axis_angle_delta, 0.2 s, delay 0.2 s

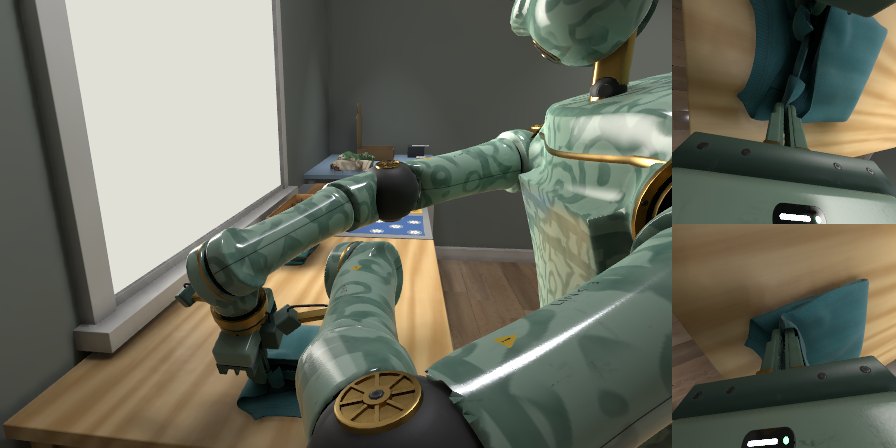R 576 48 44, 0 -38 -93, -2 -92 38, 5. L 454 49 44, 18 -38 -91, -1 -92 39, 4. Base. Camera 381 571 419, 15 -95 -27, -99 -15 -1

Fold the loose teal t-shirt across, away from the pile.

right position: 0.0 0.8 -0.3; rotation: 1.00 -0.06 0.03 2.5; gripper: 1.8
left position: 0.1 0.8 -0.3; rotation: 1.00 0.02 0.02 2.5; gripper: 1.8
base: 0.0 0.0 0.0
